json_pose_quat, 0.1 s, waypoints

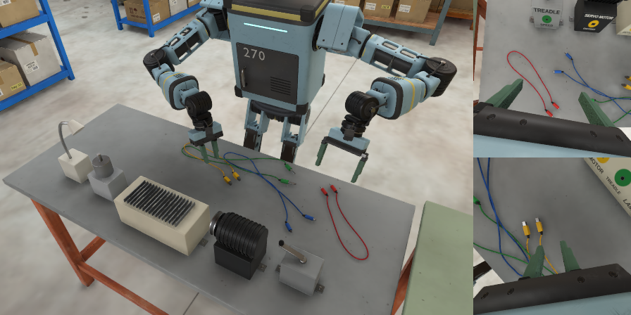R 469 -26 97, 12 25 -96, 89 -46 -1, 32. L 418 404 187, 41 -7 -91, -18 -98 -1, 110. Base. Camera 1232 526 911, -65 -38 -66, -49 87 -1
{"right": {"position": [0.469, -0.026, 0.097], "rotation": [0.078, -0.847, -0.512, -0.119], "gripper": 0.032}, "left": {"position": [0.418, 0.404, 0.187], "rotation": [0.016, 0.973, -0.088, 0.214], "gripper": 0.110}, "base": [0.000, 0.000, 0.000]}

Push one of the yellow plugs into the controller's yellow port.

{"right": {"position": [0.471, 0.017, 0.087], "rotation": [0.037, -0.854, -0.516, -0.058]}, "left": {"position": [0.417, 0.404, 0.187], "rotation": [0.016, 0.973, -0.082, 0.215]}}
